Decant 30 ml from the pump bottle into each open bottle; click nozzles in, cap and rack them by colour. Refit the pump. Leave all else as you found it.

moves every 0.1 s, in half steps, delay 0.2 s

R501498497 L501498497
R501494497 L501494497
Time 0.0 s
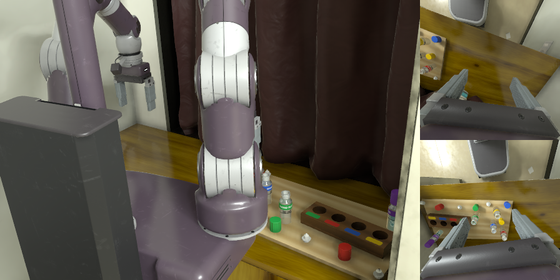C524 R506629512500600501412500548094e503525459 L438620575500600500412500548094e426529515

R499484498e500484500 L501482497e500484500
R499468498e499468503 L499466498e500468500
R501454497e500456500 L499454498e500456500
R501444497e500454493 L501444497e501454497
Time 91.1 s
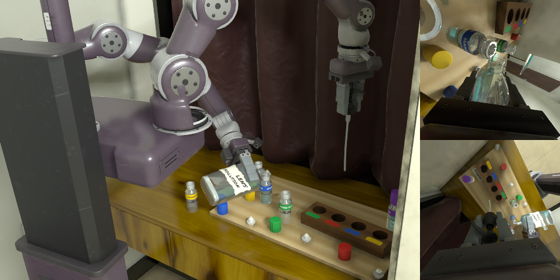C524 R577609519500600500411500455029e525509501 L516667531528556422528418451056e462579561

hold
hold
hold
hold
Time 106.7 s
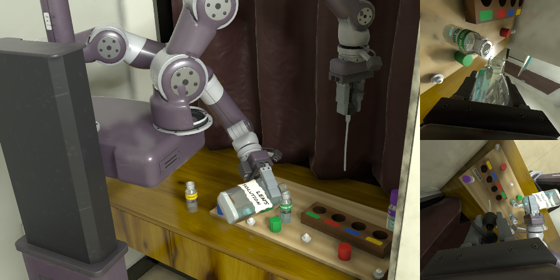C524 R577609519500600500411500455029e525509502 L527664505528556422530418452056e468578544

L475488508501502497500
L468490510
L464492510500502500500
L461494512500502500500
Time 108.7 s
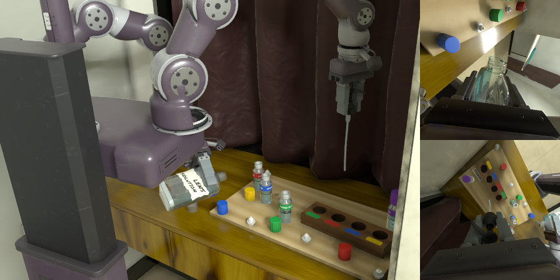C524 R577609519500600500411500455029e525509501 L487662520528556422527417451056e456563559

L451500516
L454498516
L453500515
L454500514
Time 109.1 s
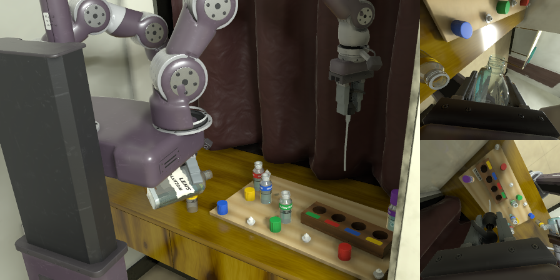C524 R577609519500600500411500455029e525509501 L477662523528556422527417451056e452562564

L457500514
L459500513
L462502511
L464504510499500503500
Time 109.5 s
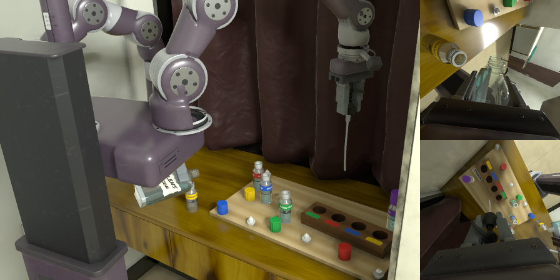C524 R577609519500600500411500455029e525509501 L469662527528556422527417451056e448561569

L470506509
L476506507499500503500
L484508505499498503500
L490510503499498503500
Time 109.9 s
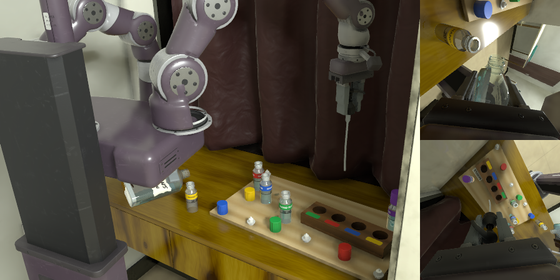C524 R577609519500600500411500455029e525509501 L462663529527556422528417451056e444562573

L500512500499498503500
L506512499499498503500
L505508497
hold
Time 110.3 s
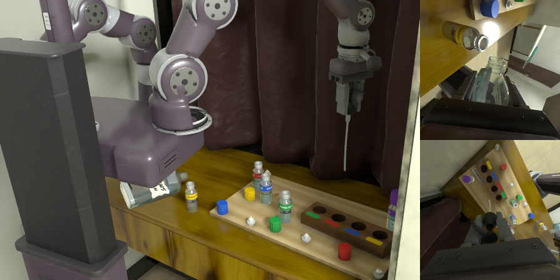C524 R577609519500600500411500455029e525509501 L462666530527556422530418452056e443565574

hold
hold
hold
hold
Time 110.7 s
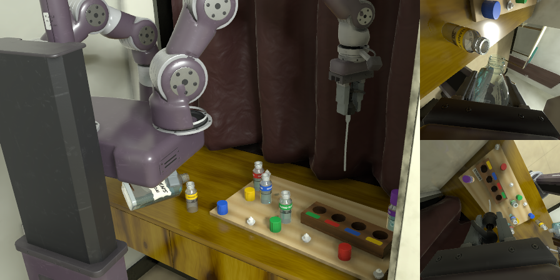C524 R577609519500600500411500455029e525509501 L462667529527556422531418452056e444566574

hold
hold
hold
hold
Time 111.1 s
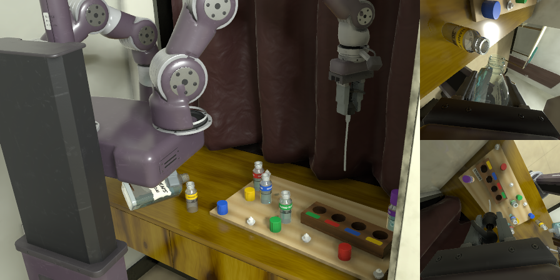C524 R577609519500600500411500455029e525509501 L462667529527556422531418452056e444566574

hold
hold
hold
hold
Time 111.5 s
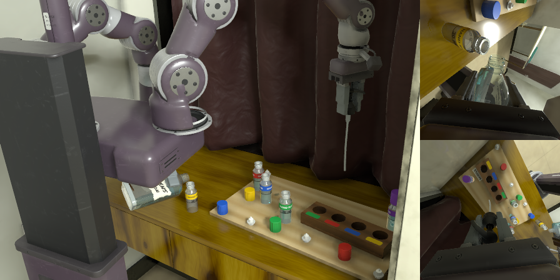C524 R577609519500600500411500455029e525509501 L462667529527556422531418452056e444566574

hold
hold
hold
hold
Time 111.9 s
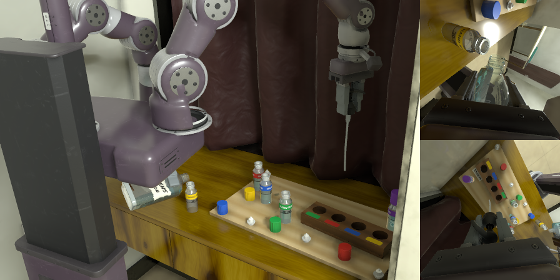C524 R577609519500600500411500455029e525509501 L462667529527556422531418452056e444566574

hold
hold
hold
hold
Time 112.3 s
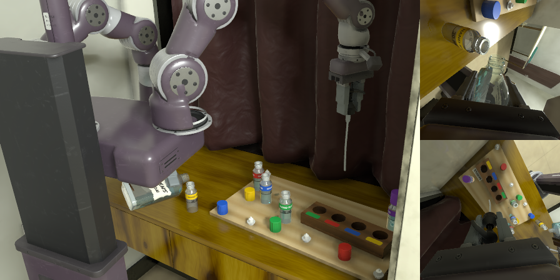C524 R577609519500600500411500455029e525509501 L462667529527556422531418452056e444566574

hold
hold
hold
hold
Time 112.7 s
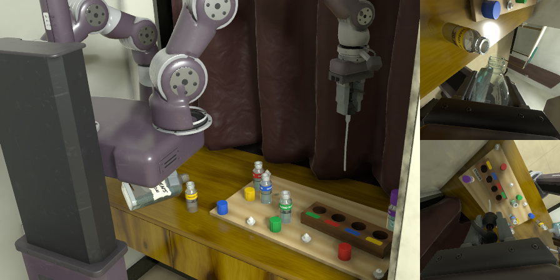C524 R577609519500600500411500455029e525509501 L462667529527556422531418452056e444566574

hold
hold
hold
hold
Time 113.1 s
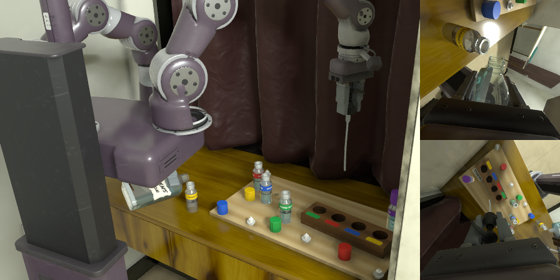C524 R577609519500600500411500455029e525509501 L462667529527556422531418452056e444566574

hold
hold
hold
hold
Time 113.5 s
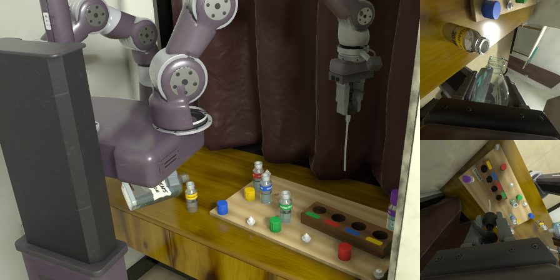C524 R577609519500600500411500455029e525509501 L462667529527556422531418452056e444566574

hold
hold
hold
hold
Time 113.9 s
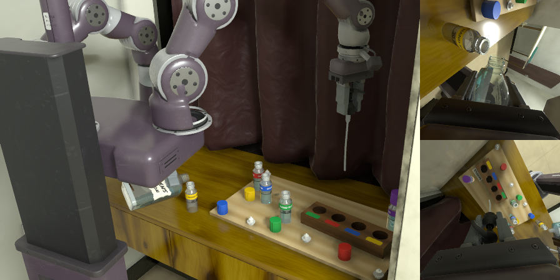C524 R577609519500600500411500455029e525509501 L462667529527556422531418452056e444566574

hold
hold
hold
hold
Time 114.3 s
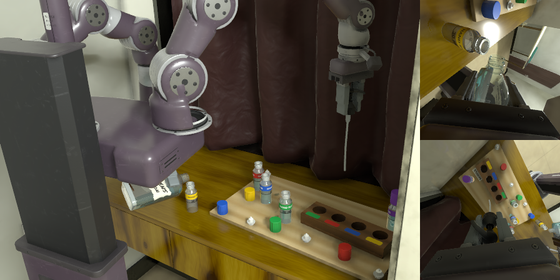C524 R577609519500600500411500455029e525509501 L462667529527556422531418452056e444566574

hold
hold
hold
hold
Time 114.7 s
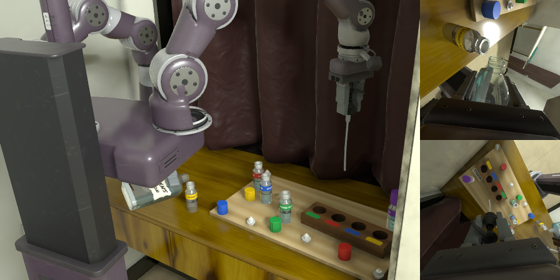C524 R577609519500600500411500455029e525509501 L462667529527556422531418452056e444566574

hold
hold
hold
hold
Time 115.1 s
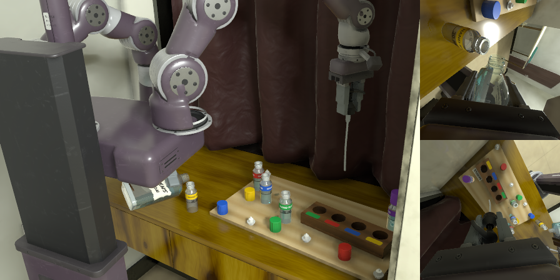C524 R577609519500600500411500455029e525509501 L462667529527556422531418452056e444566574

hold
hold
hold
hold
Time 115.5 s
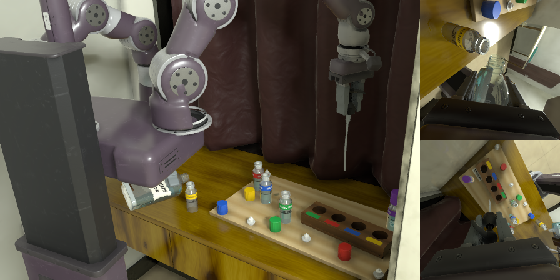C524 R577609519500600500411500455029e525509501 L462667529527556422531418452056e444566574

L498500501
L498502501499498503500
L500504500498496504500
L500504500499496505500
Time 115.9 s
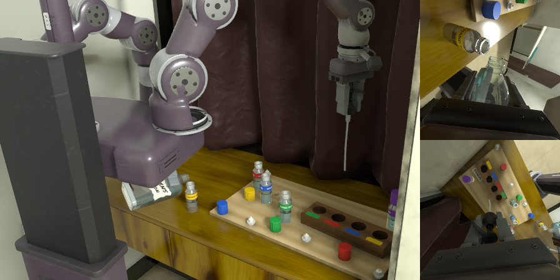C524 R577609519500600500411500455029e525509501 L462667530527556422531418452056e444566574

L499504498499496505500
L501504497498496508500
L501500497496494509500
L501498497496494509500
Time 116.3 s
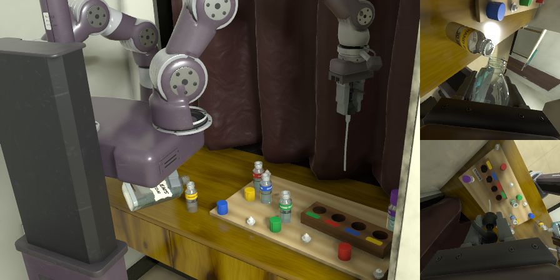C524 R577609519500600500411500455029e525509501 L462668529527556422536419454056e444567574

L501496497497494507500
L501494497497494507500
L499494498497494507500
L499496498499496505500
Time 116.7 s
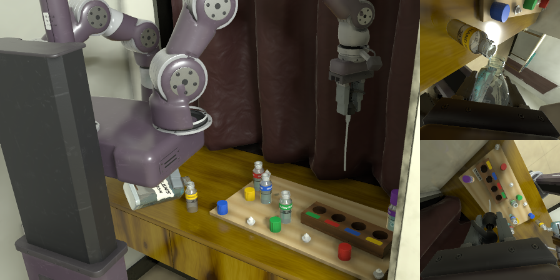C524 R577609519500600500411500455029e525509501 L463668529527556422543420458056e445567574

L499496498499496505500
hold
hold
hold
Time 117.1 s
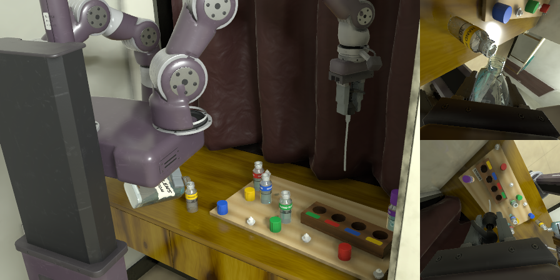C524 R577609519500600500411500455029e525509501 L464668529527556422548421460056e445566574

hold
hold
L499498498498500501500
hold
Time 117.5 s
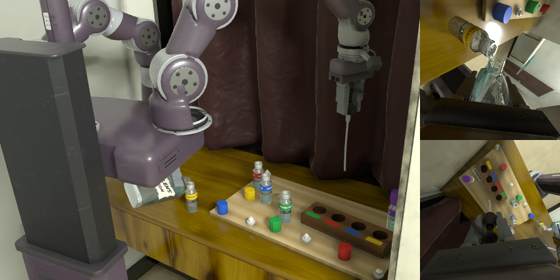C524 R577609519500600500411500455029e525509501 L464668529527556422548421460056e445566574

L497498499501498502500
hold
L497496499
L499496498498500501500
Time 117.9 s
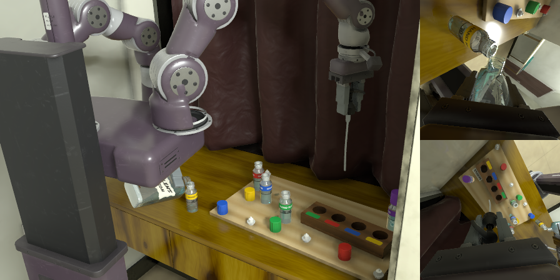C524 R577609519500600500411500455029e525509501 L464668529527556422549422461056e445566574

hold
hold
hold
L498498501500498500500
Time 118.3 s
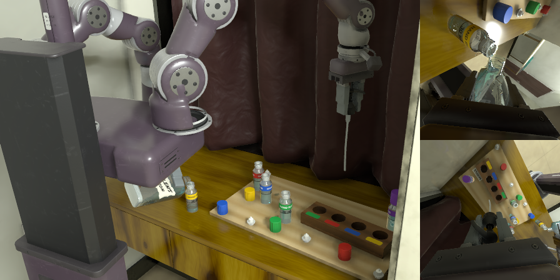C524 R577609519500600500411500455029e525509501 L464667529527556422549422461056e446566574

hold
L499498498
L499498498498500501500
hold
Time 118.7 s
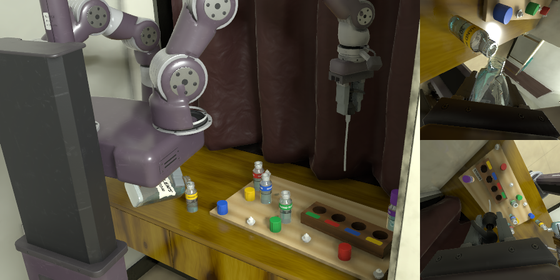C524 R577609519500600500411500455029e525509501 L464667529528556422550422462056e445566574

hold
L497498499501498502500
hold
hold
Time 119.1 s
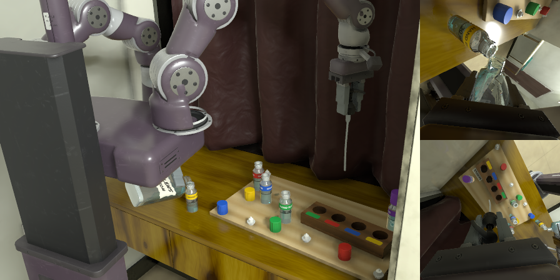C524 R577609519500600500411500455029e525509501 L464667529527556422550422462056e446566574

L499498498498500501500
hold
hold
L497498499501498502500
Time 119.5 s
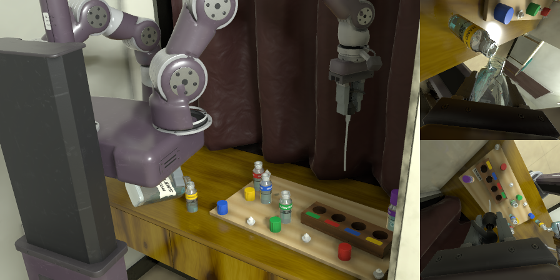C524 R577609519500600500411500455029e525509501 L464667529527556422552423463056e446566574

hold
L497496499498500501500
L499496498498500501500
hold
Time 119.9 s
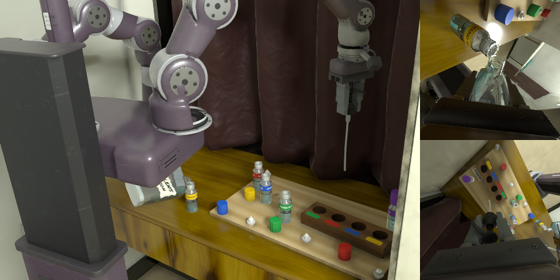C524 R577609519500600500411500455029e525509501 L464667529527556422553423463056e446566573

hold
L497498499498498501500
L497498499499498503500
L499498498
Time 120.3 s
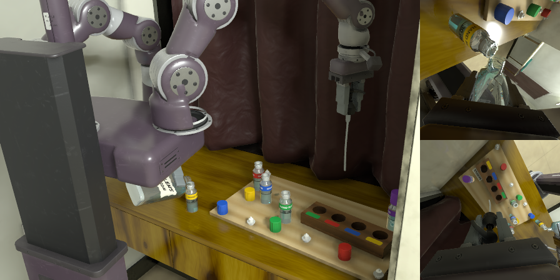C524 R577609519500600500411500455029e525509501 L464667528527556422553423464056e446566573

hold
hold
L496498500501500497500
L494500501501504495500
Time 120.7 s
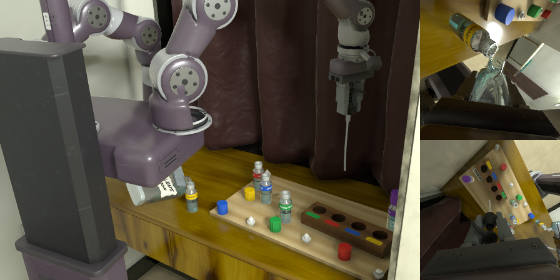C524 R577609519500600500411500455029e525509501 L464667528527556422554424464056e446566573

L494502501504508491500
L494504501504510488500
L492506502505510485500
L492506502505510485500
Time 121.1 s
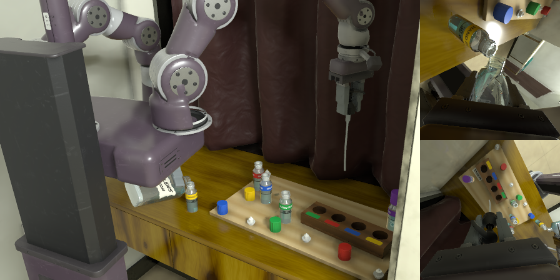C524 R577609519500600500411500455029e525509501 L464667529527556422548422460056e446566574

L492506502503508486500
L492504502504508488500
L494504501504508488500
L497504502504508491500
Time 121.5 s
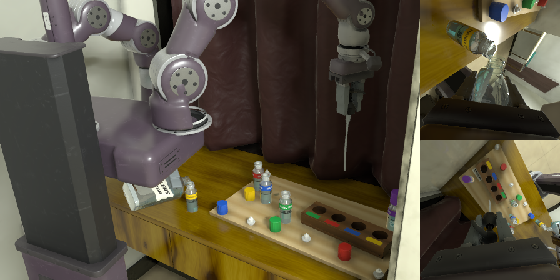C524 R577609519500600500411500455029e525509501 L463669529528556422538419456056e445568574

L496502500
hold
hold
hold
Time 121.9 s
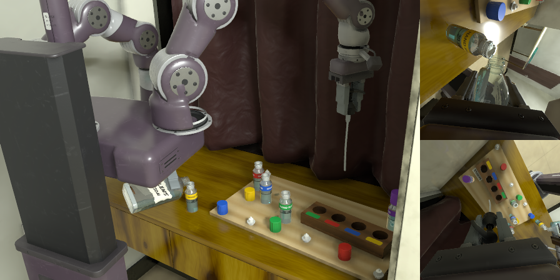C524 R577609519500600500411500455029e525509501 L462670530527556422532418452056e444569575

hold
hold
hold
hold
